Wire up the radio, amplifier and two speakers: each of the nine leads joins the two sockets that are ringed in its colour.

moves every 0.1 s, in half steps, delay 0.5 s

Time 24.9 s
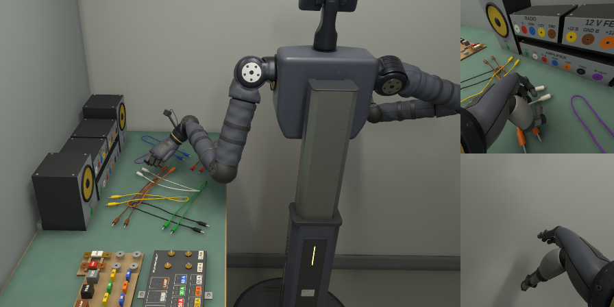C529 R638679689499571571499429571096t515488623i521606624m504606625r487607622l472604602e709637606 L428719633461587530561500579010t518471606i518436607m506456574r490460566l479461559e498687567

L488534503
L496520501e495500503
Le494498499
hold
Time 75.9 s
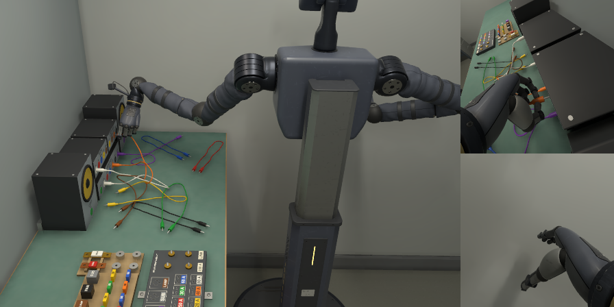C529 R638679689499571571499429571096t515488623i521606624m504606625r487607622l472604602e709637606 L394701652471595508498491600000t518465606i519444607m507455563r490457556l478458551e479668639

L492500500i501507496m500500501
L494500499
hold
hold
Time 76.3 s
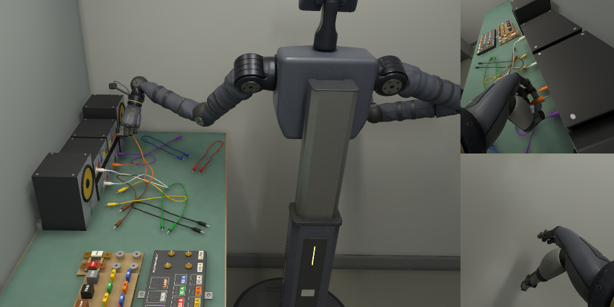C529 R638679689499571571499429571096t515488623i521606624m504606625r487607622l472604602e709637606 L395700652471595508498491600001t518465606i519443608m506455562r490457556l478458551e480668639

hold
L498502500t502492496i501509495r500501501
L496504501t502488494i501512492
L492502500t502487494
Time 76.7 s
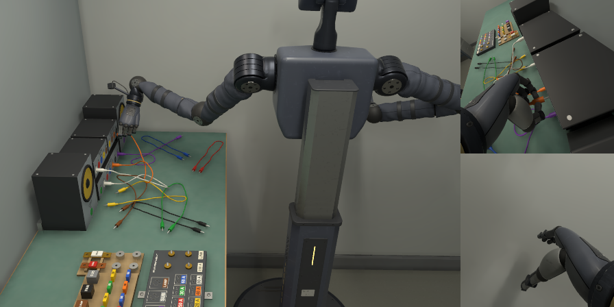C529 R638679689499571571499429571096t515488623i521606624m504606625r487607622l472604602e709637606 L394701652471595508498491600002t519465606i519443608m506454563r490456555l478458551e479667639

L486500501t502485492i500516490
L480498502t503482490i497520485
L476500503t505480488i499522483
L476500501t506477485i503523482
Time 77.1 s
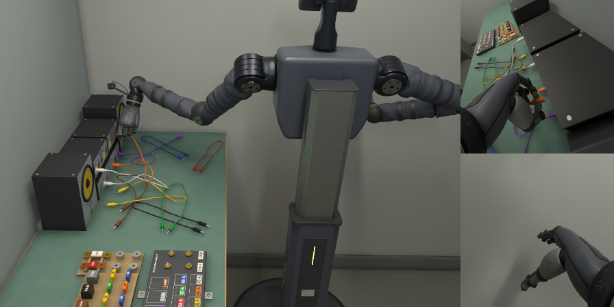C529 R638679689499571571499429571096t515488623i521606624m504606625r487607622l472604602e709637606 L394701652471595508498492600002t519465606i520443608m506454563r490457556l478458551e479667639

L480500500t506474483i505524481
L479500498t507472480i507526478
L479500498
Lt507473480
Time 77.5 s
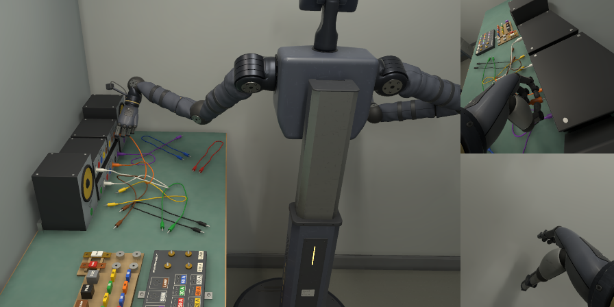C529 R638679688499571571500429571096t515488623i521606624m504606625r487607622l472604602e709637606 L392701652471596508497491600001t517465606i521443608m506454563r490457556l478458551e477666639

L483500497i507526478
hold
hold
L496500499t504485492i503515491
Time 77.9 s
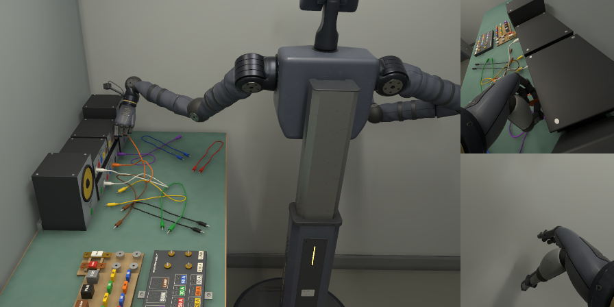C529 R638679688499571571500429571096t515488623i521606624m504606625r487607622l472604602e709637606 L390701652472596508498491600000t516464606i518443608m506454563r490457556l478458551e474664639

L504500499t500501500i500501500
L506500499t500502500i500499500
L506498499t500503500i500497500
L518482498500500498500t500503500i500497500
L535462499t500506500i499493499m500501503r500501502l500501501e530510514
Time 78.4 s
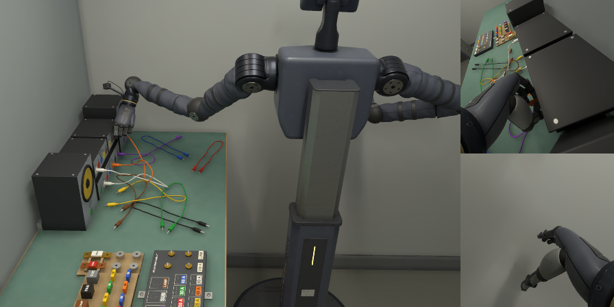C529 R638679689499571571500429571096t515488623i521606624m504606625r487607622l472604602e709637606 L390701652471595508498491600000t516464606i518443608m506454563r490457556l478458551e475664639

L561450499500506500500t500504500m500501506r500502504l501502505e567514537
L587448504498514498500t500501500i499497499m500500506r500501503l500501504e600510554
L594458517491532498500t501499500m500500506r500501506l501502504e613510549
L586470529485552497500m500501505r500501505l500501504e605522521
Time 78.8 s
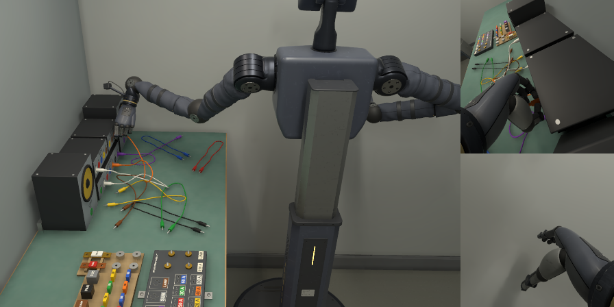C529 R637679689499571571499429571096t515488623i521606624m504606625r487607622l472604602e709637606 L391700652471595507498491600005t517467606i519441609m506454563r490457556l478458551e476665639

L579480534483564497500m500501504r500501505l501501504
L573484535484566499500r500500502
L572484538484564501500r500500501e567542461
L573482537484564503500m500500501r500500501e545548443
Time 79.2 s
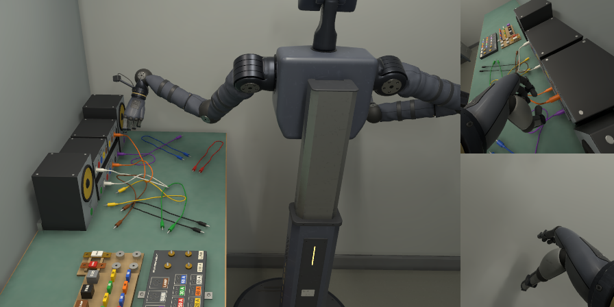C529 R637679689500571571499429571096t515488623i521606624m504606625r487607622l472604602e709637606 L405690653473596509506492599011t517471606i518435608m506455569r490459560l478460555e495668649

L574482539485564505500e530550432
L574482539485564507500e515546425
L573482537488564509500e500540422
L573482537490564508500e495534428
